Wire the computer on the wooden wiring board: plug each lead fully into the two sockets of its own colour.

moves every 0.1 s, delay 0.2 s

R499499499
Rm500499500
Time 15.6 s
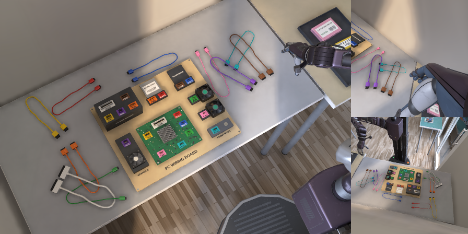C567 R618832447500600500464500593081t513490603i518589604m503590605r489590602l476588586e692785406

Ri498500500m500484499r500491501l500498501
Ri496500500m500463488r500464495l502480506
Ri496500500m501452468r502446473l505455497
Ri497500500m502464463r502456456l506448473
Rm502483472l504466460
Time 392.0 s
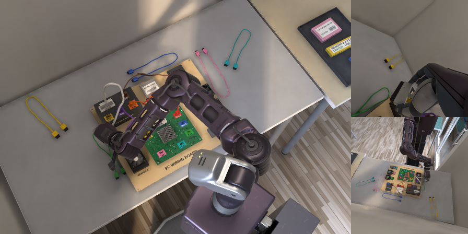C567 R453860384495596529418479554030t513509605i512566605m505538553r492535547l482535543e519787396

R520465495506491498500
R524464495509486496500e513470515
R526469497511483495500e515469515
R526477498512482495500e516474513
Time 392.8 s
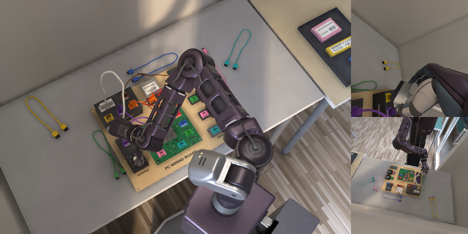C567 R470840384489588547404479517030t513509605i512566605m505538553r492535547l482535543e532769407

R534499505512482495500e548509512
R534501506511483495500e551508509
R535505506511483495500e555509506
R536509507512482496500t500523496r500501500e558510501
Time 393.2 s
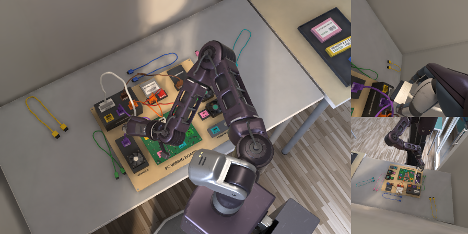C567 R482838386482581556402484492030t513509605i512566605m505538553r492535547l482535543e545770411

R536515507512482496500e560511497
R537521507511482495500e558511492
R535530506510485496500e550515489
R531539506508488497500e538518488
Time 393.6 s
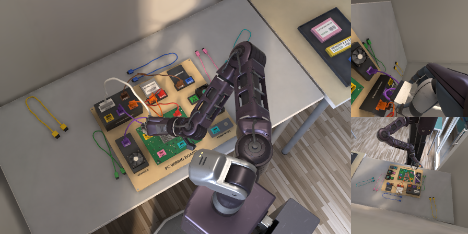C567 R498843390471571564408496462030t512509604i512566605m505538553r492536547l482535543e575775411

R523546507505492498500e523524488
R514550508
R503550512
R494547518
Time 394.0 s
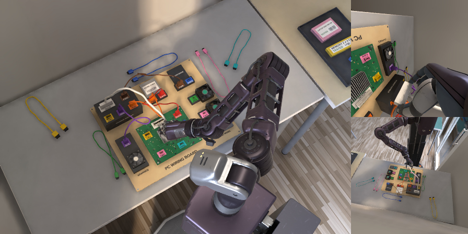C567 R509857393464566565414503449030t511510604i512566605m505538553r492536547l482535543e584782407

R486536524
R481525528
R481513526e482506501
R485505521
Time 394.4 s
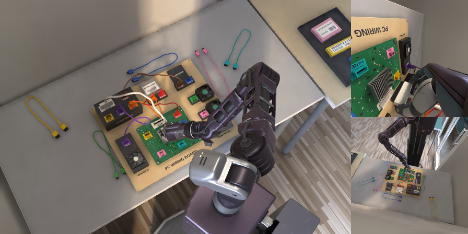C567 R508876401463566565414503448030t511510604i512566605m505538553r492536547l482535543e579792406

R491500512t503523496i503477495
hold
hold
hold
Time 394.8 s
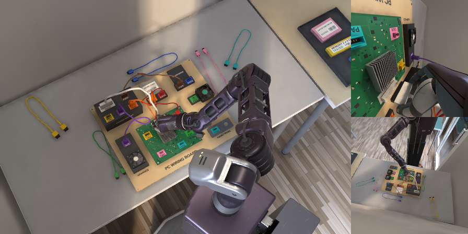C567 R501880410463567565414503448030t512509604i512566605m505538553r492536547l482535543e573794406

R499504501505500503500
R498508502509501507500
R499507500507501506500
hold
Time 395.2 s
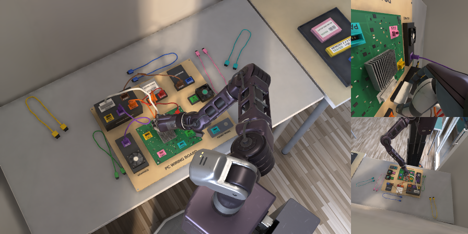C567 R501880410462564567414503449030t512509604i512566605m505538553r492536547l482535543e573795406

hold
hold
R499500499501499500500
R499502499503498501500
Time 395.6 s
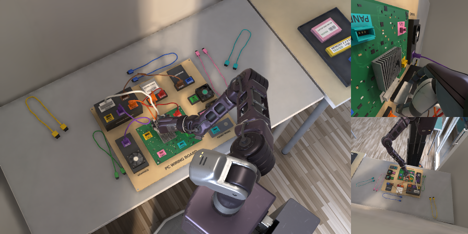C567 R501882411460558571414502449030t513509604i512566605m505538553r492536547l482535543e572798404

R499505499
R500506499
hold
hold
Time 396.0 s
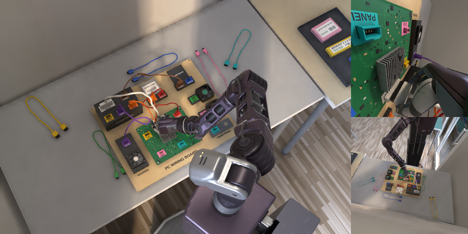C567 R501883411458556572415502448030t512509604i512566605m505538553r492536547l482535543e572799403

R499501499
hold
hold
hold
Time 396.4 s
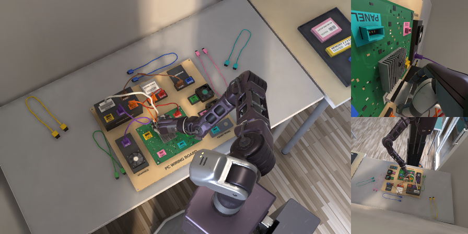C567 R501884411458556572415502448030t512509604i512566605m505538553r492536547l482535543e571800403

R499502499t503528494i504473493
R499503500t504538489i506464487
R500503500500501500500t505539488i506463486
R500503499
hold
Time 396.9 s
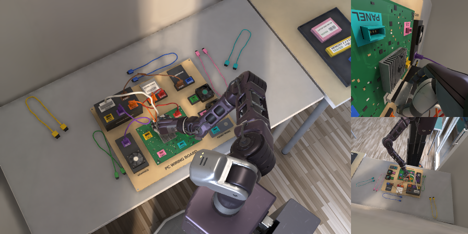C567 R501884411458556572415502448029t511510604i511566605m505538553r492536547l482535543e571800403

R499503500
hold
hold
hold
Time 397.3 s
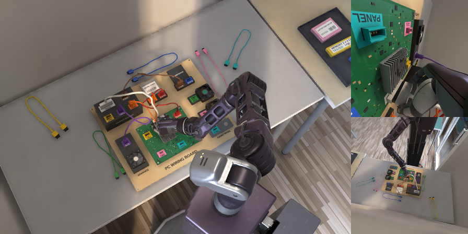C567 R501885411458555572414502449029t510510604i512566605m505538553r492536547l482535543e571801403

R500503500499500500500
R500504500
R500505500499500501500
R500506500499500501500t508538488
hold
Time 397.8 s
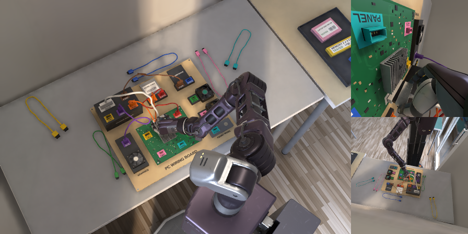C567 R501885411458556572414501449029t509510604i512566605m505538553r492536547l482535543e571801403

Rt511538488
hold
hold
R500505501499500500500
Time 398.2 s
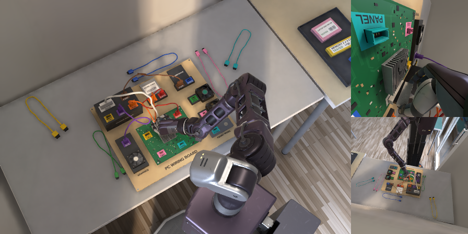C567 R501885411458555572414500449029t508510604i511566605m505538553r492536547l482535543e571802402

R500506501498500501500
R500507501
R501508500
R501508500499500500500t512539488
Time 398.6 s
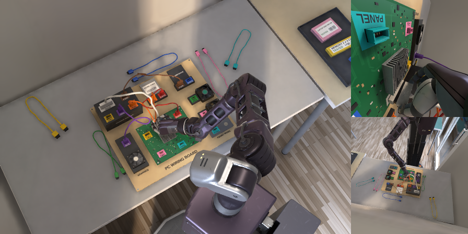C567 R501885411457555572414499449029t508510604i511566605m505538553r492536547l482535543e571802402

Rt508538488
hold
R499505501499499499500
hold
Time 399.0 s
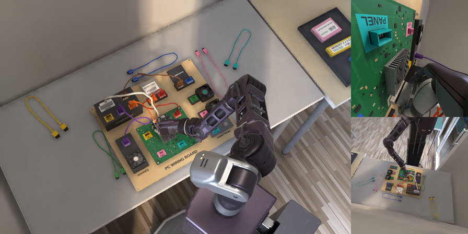C567 R501886411457555571414497449029t508511604i511566605m505538553r492536547l482535543e571803402

hold
R500507502498500501500
R500508502497500503500
R500510502496500504500
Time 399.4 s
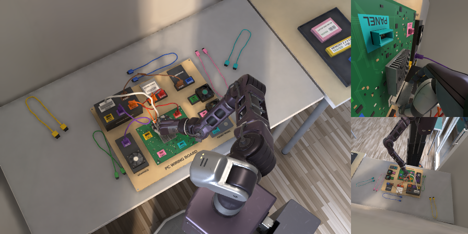C567 R501886411456555571414497449029t507511604i511566605m505538553r492536547l482535543e571803402

R500511502496499504500
hold
R500508502499499500500
R499508502
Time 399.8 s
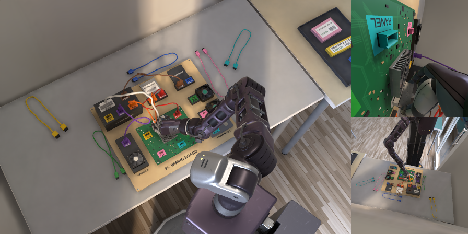C567 R501887411453555569414490450028t504512603i511567605m505538553r492536547l482535543e570805401

hold
hold
R499509501
R499511501
hold
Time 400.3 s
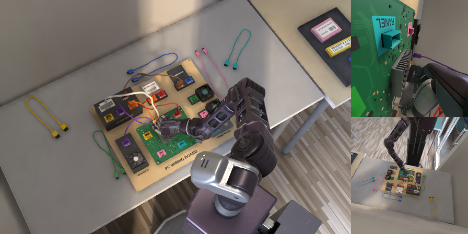C567 R501887411452554569414488450028t503512603i511568605m505538553r492536547l482535543e570805400

R499508501
R499501500
R500495499
R500495499t511536489
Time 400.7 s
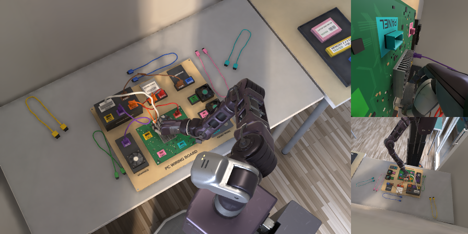C567 R501888411452554569414488450027t502512603i511568605m505538553r492536547l482535543e570805400

hold
hold
hold
Rt503520497i502479496
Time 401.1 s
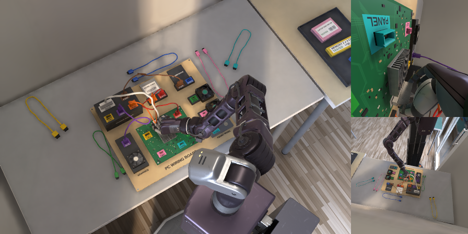C567 R501886411453556568414489450028t507512604i513567605m505538553r492536547l482535543e572804401

R500498498500500500500t499500500i499500500
R504493492t500498500i500502500
R508486485t500496500i500504500e510491504
R513478478t502489499i500510500m500499502r500500501l500500501e515486505
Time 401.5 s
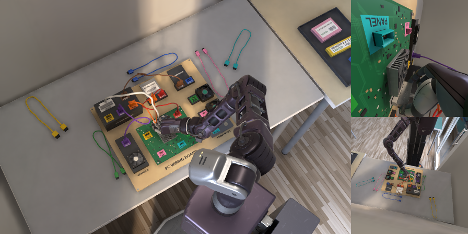C567 R501886411453556569414490450030t506510604i513568605m505538553r492536547l482535543e572803401

R514473475t504488500i500510500m500499506r500499504l500498504
R514472474t505492501i500506500m500499507r500499503l500499503
R514473475t504498501m500499506r500498505l501498503
R511478480m500500504r500500503l501499504
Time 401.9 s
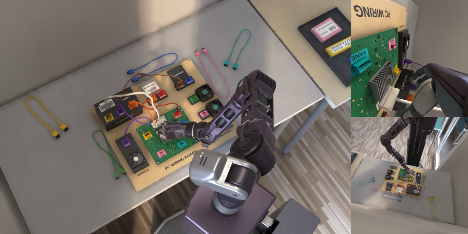C567 R507877402453556569414490450045t509500604i513578605m505536556r492535549l482534545e578798403

R507484486r500501503
R503492492t501501500m500501502r500500502
hold
Rl500500501
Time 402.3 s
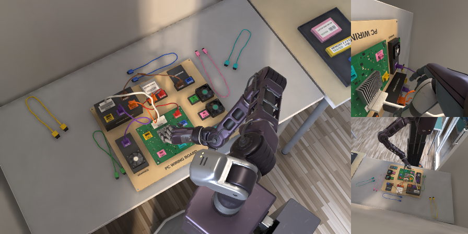C567 R511868394453556568414490450046t512499605i513579605m505536561r492535554l482532549e585793403

Rr500499501
hold
hold
hold
R499500500
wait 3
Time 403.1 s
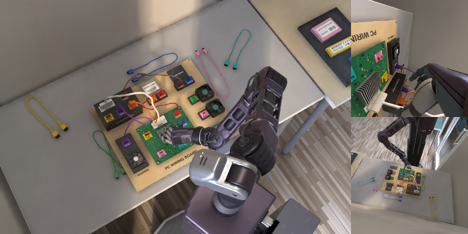C567 R511868394453556568414489450045t513500605i513578605m505537562r492534555l482532550e585793403

R499490499
R499479499
R500469499
R500463499
R499459499
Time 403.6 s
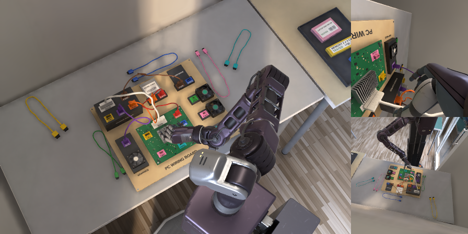C567 R511863394453556568414490450045t513500605i513578605m505537562r492534555l482532550e589789404

R499461499
R499468499
R499478500
R499488499
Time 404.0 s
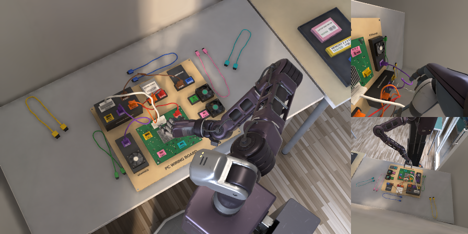C567 R511847394453556568414490450045t513500605i513578605m505537562r492534555l482532550e596780403

R499496499
hold
hold
B501500501
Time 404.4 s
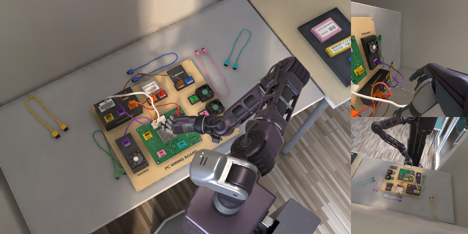C567 R511842394453556568414489450045t513500605i513578605m505537562r492534555l482532550e598778403

B508504509
B521511524
B534518540
B543523551
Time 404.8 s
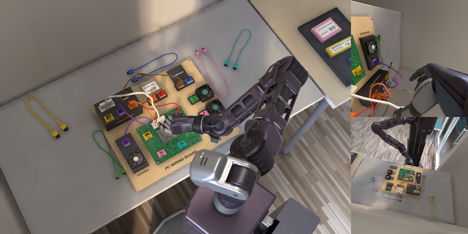C567 R506842393450555567416489447045t513500605i513578605m505537562r492534555l482532550e590778405

B548526556
B548526555
B541523548
B529516535
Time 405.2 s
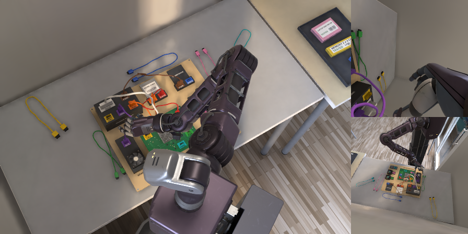C567 R471842390442556559424489436045t513500605i513578605m505537562r492534555l482532550e560778412

B515508519
hold
hold
hold
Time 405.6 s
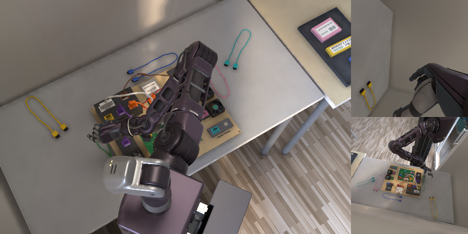C567 R451842384437556554430490429045t513500605i513578605m505537562r492534555l482532550e533778415

hold
hold
hold
hold
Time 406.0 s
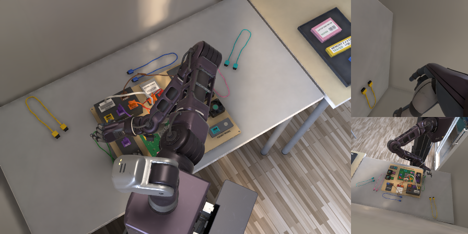C567 R452842385437556554430489429045t513500605i513578605m505537562r492534555l482532550e533778415

hold
R489506505t500507500i500493500
R477513512499500499500t500512500i500488500
R464519518493499494500
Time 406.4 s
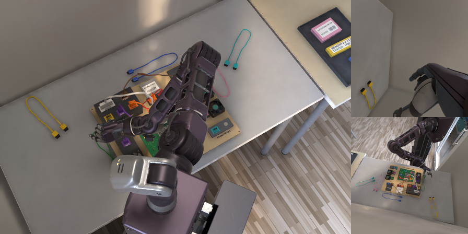C567 R452842385437556554430489429045t513500605i513578605m505537562r492534555l482532550e533778415

R459521522486499488500t500510500i500489500
R459520523481499485500t500509500i500495500
R462518522479499483500i500495500
R463517521479498482500t500502500i499497500
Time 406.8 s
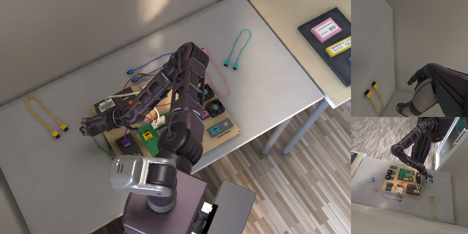C567 R435852394445572543429487431023t513514605i513563606m505537562r492534555l482532550e521781416

R462517521480497483500i500497500
R459519523484497484500t500505499i500492499m500500499r500500499l500501499
R456522525489497485500t500502500i500499500m500499500r500500501l500501500e438512484
R457524524499496490500t500501500r500500501e443522477
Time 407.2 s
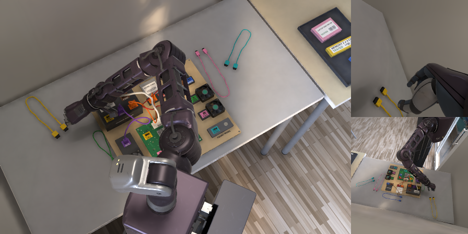C567 R422860401462590520428485432019t513517605i513561606m505537562r492534555l482532550e507780416

R461529522508497496500m500500501r500500501l500500501e450529471
R472535515514498501500e464535470
R484541508514499503500
R495538503510499502500
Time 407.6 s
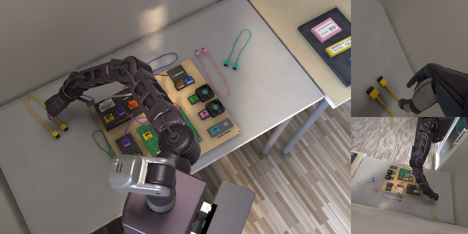C567 R403873411471593521431495428017t512519605i513560606m506536563r492534556l482533550e479791404

R501530501505500501500
R502517500
hold
hold
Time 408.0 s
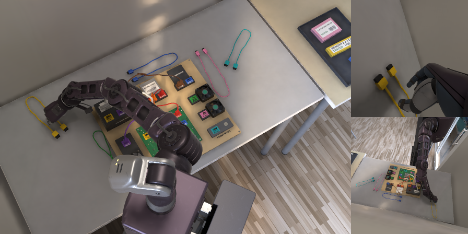C567 R401885413469591528431499427017t512519605i513560606m506537563r492534556l482533550e474803393

R502500499
hold
hold
R500499499
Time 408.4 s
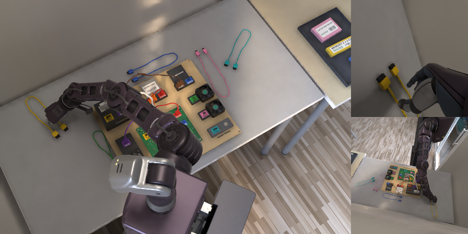C567 R402885413469591529431500427017t512519605i513560606m506537563r492534556l482533550e474803393

hold
R503501497
R508505493
R512510490
R514516488
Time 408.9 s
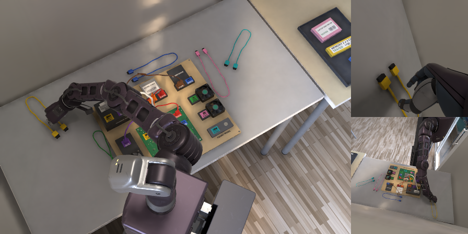C567 R402885412469591529431500427017t512519605i513560606m506537563r492534556l482533550e475803393

R511519489
R505516494
R502511497
hold
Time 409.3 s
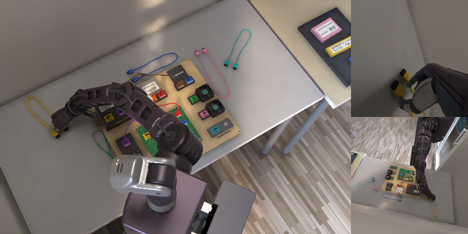C567 R407892409469591529431500427017t512519605i513560606m506537563r492534556l482533550e479806394

hold
hold
Rt500506500i500494500
hold
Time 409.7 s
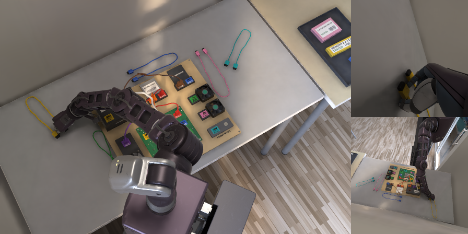C567 R407894408469591529431500427017t512518604i513560606m506537563r492534556l482533550e477809391

Ri500493500
Rt501505500i501492500
Ri501492500
R501501500t501501500i501495499
